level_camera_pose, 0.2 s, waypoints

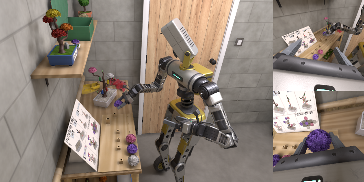R -117 859 1217, -78 58 -24, -29 1 96, 70. L 210 650 797, -71 19 67, 70 31 65, 110. Base. Camera 1034, 2 51 86, 100 -3 0
R471715554422558476471501596070 L552663449429519567570531565110 B500500500

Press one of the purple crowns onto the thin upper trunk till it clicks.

R464707563421559484481501598060 L552662449
